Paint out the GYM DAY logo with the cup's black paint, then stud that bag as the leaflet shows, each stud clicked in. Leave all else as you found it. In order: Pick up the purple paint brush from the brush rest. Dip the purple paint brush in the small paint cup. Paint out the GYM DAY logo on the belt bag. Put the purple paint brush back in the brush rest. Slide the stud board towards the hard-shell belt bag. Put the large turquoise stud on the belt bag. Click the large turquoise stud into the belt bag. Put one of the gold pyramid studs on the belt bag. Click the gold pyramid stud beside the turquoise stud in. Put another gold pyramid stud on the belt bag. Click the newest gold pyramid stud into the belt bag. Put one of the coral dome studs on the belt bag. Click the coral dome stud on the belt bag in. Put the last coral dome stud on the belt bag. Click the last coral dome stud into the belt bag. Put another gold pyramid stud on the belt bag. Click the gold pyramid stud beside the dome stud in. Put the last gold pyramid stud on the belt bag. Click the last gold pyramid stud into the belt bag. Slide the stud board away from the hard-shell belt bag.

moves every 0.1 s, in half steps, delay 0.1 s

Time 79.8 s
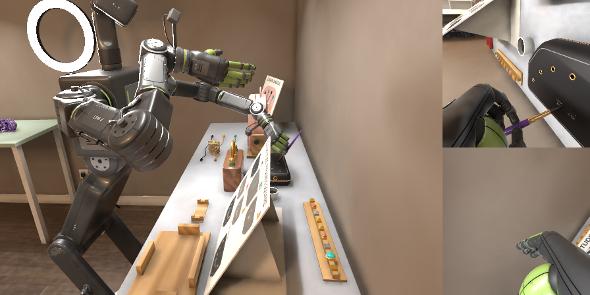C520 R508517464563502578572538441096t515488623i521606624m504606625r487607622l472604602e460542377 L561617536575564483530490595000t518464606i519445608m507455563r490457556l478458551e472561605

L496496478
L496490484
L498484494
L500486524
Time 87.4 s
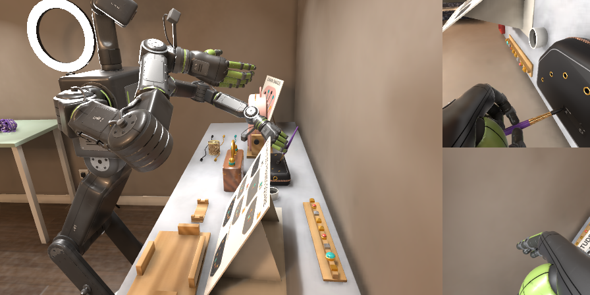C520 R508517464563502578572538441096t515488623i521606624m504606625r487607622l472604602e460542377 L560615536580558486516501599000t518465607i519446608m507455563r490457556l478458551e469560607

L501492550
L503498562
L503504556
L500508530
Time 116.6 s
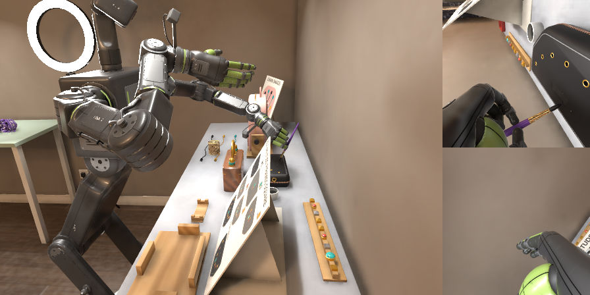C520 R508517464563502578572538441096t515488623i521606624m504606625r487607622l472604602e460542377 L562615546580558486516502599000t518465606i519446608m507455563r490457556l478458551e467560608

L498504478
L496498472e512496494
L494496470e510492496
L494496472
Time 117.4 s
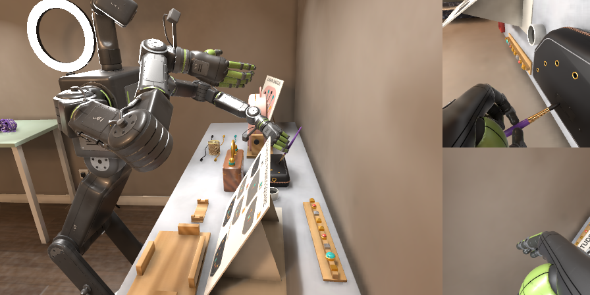C520 R508517464563502578572538441096t515488623i521606624m504606625r487607622l472604602e460542377 L561616536580558486516502599000t518465606i519446608m507455563r490457556l478458551e471560606

L496490480
L496486496
L500486524
L503490550
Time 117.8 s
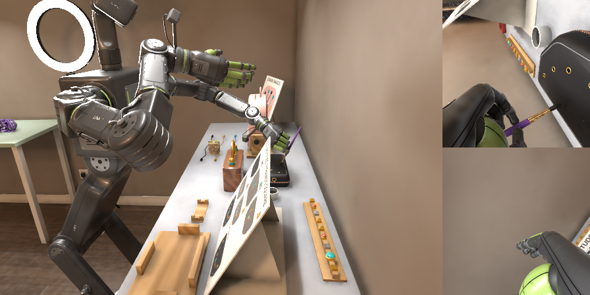C520 R508517464563502578571538441096t515488623i521606624m504606625r487607622l472604602e460542377 L561614533580558486516502599000t518465606i519446608m507455563r490457556l478458551e471558606

L503500562
L505504558t499495498
L502506530e496502502
L498508500
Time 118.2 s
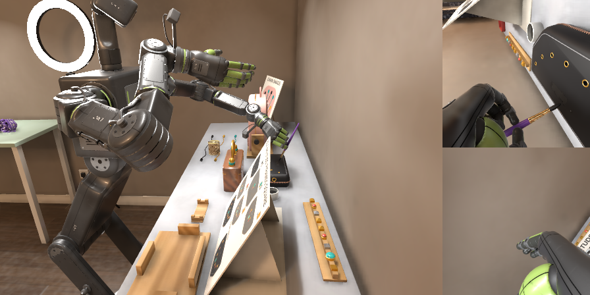C520 R508517464563502578572538441096t515488623i521606624m504606625r487607622l472604602e460542377 L562615546580558486516502599000t518465606i519446608m507455563r490457556l478458551e467560608

L496504480
L496500472
L496496470
L494496470
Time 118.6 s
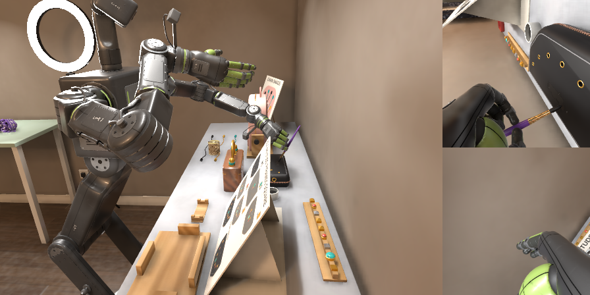C520 R508517464563502578571538441096t515488623i521606624m504606625r487607622l472604602e460542377 L562616542580558486516502599000t517465606i519446608m507455563r490457556l478458551e468560607

L494496472
L494498472
L496496470
L496496470
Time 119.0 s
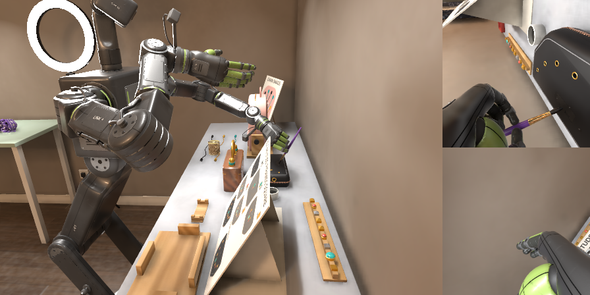C520 R508517464563502578572538441096t515488623i521606624m504606625r487607622l472604602e460542377 L561616536580558486516502599000t517465606i519446608m507455563r490457556l478458551e471560606

L496490480
L496486496
L500486526
L503490550
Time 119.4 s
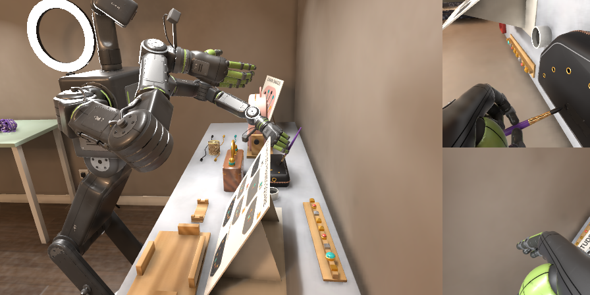C520 R508517464563502578571538441096t515488623i521606624m504606625r487607622l472604602e460542377 L561614534580558486516502599000t517465606i519446608m507455563r490457556l478458551e470559607

L503500562e478502512
L505504558
L502506530
L498508498
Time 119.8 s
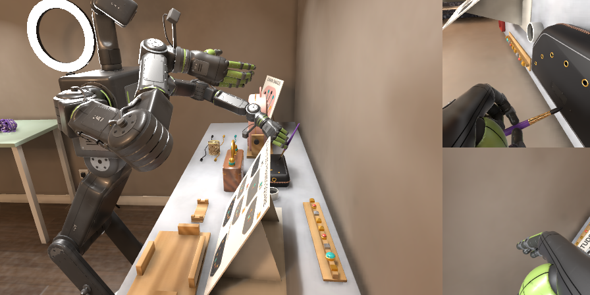C520 R508517464563502578572538441096t515488623i521606624m504606625r487607622l472604602e460542377 L562615545580558486516502599000t517465606i519446608m507455563r490457556l478458551e467559608

L496504478
L496498472
L496496470
L494498472
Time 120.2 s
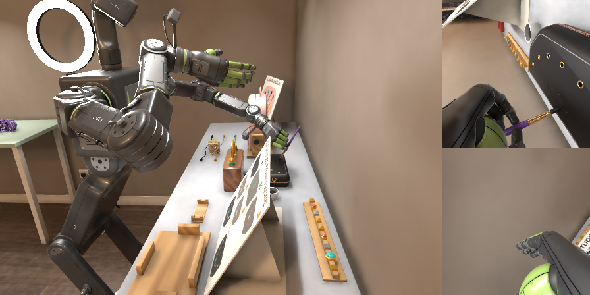C520 R508517464563502578571538441096t515488623i521606624m504606625r487607622l472604602e460542377 L562616542580558486516502599000t517465606i519446608m507455563r490457556l478458551e468560607

L494498472
L494496472
L496496470
L496496470
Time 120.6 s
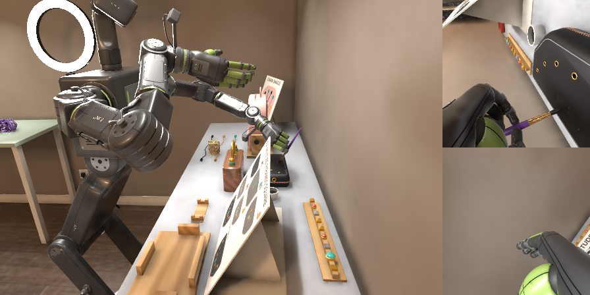C520 R508517464563502578572538441096t515488623i521606624m504606625r487607622l472604602e460542377 L561616536580558486516502599000t517465606i519446608m507455563r490457556l478458551e470560606

L496490480
L496486496
L500486524
L503492550e482498512
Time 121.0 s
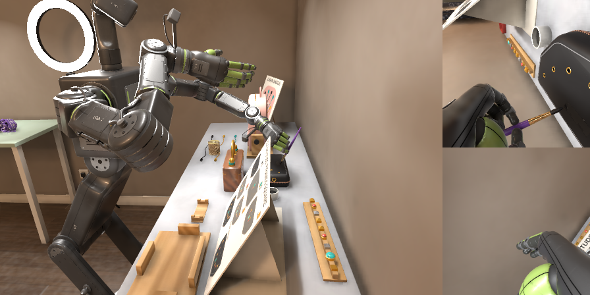C520 R508517464563502578571538441096t515488623i521606624m504606625r487607622l472604602e460542377 L561615533580558486516502599000t517465606i519446608m507455563r490457556l478458551e471558606

L503498562t502495498
L505502558
L502508530
L498510500
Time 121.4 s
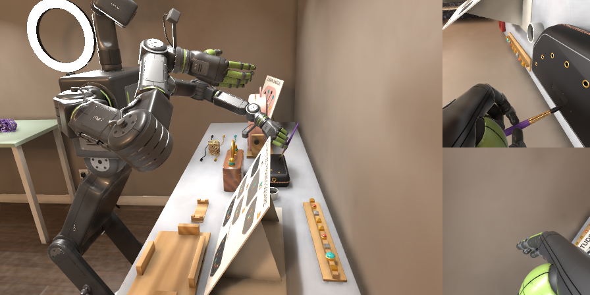C520 R508517464563502578572538441096t515488623i521606624m504606625r487607622l472604602e460542377 L562615546580558486516502599000t518465606i519446608m507455563r490457556l478458551e467559609

L496504480
L494500472
L496496470
L496496470
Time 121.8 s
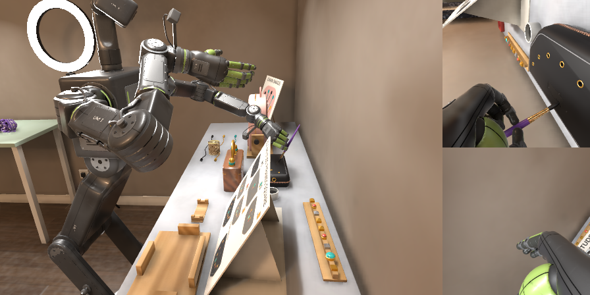C520 R508517464563502578571538441096t515488623i521606624m504606625r487607622l472604602e460542377 L562616542580558486516502599000t518465606i519446608m507455563r490457556l478458551e468560608

L496496472
L494498472
L494496470
L494496470
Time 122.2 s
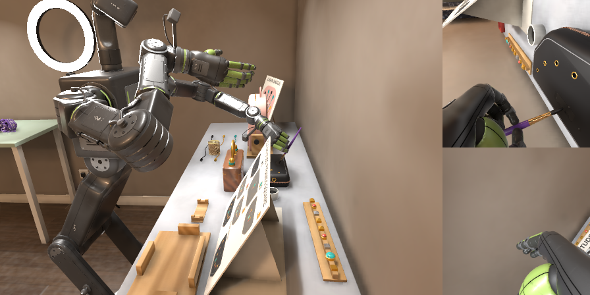C520 R508517464563502578572538441096t515488623i521606624m504606625r487607622l472604602e460542377 L561616536580558486516502599000t518465606i519446608m507455563r490457556l478458551e470560606

L496496482
hold
hold
hold
